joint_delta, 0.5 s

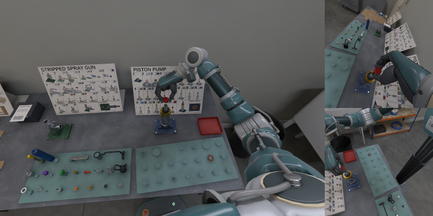R joints 36 37 -25 92 80 -90 -35, 513 -143 270, -20 7 -98, 37 93 -1, 16, tips 15 31 124, 24 62 125, 6 64 125, -10 43 56, -22 42 50. Torso joints 873. Base. Head -15 55. Camera 124 -23 783, 55 -15 -82, -26 -97 0

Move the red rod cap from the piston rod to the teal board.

R434513499635481523587485t502513496i499494498m500493497r499499500l500500500 B500500500 E500500
